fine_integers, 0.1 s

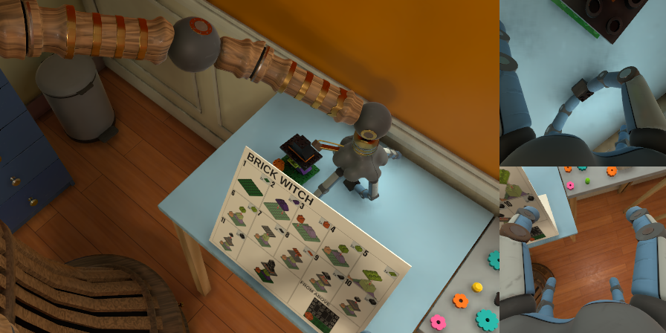R 645 -418 236, 49 9 -87, -36 -89 -29, 195, tips 0 -110 179, 109 0 179, 0 109 179, -109 0 179. L 847 106 11, 0 1 -100, -30 95 0, 29, tips 0 25 163, 146 0 158, 0 -23 164, -146 0 158. Base. Camera 460 -470 1198, 10 50 -86, 97 -22 -2
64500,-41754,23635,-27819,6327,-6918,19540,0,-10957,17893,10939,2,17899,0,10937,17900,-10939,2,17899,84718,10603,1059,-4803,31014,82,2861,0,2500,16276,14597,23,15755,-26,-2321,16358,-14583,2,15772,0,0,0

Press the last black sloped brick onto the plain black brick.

64500,-41745,23627,-27820,6328,-6911,19540,0,-10955,17894,10935,2,17900,0,10935,17900,-10935,2,17900,84711,10571,1302,-4802,31015,88,1063,0,1018,15273,13882,23,16370,-26,-202,14640,-13923,1,16332,1,-4,-1
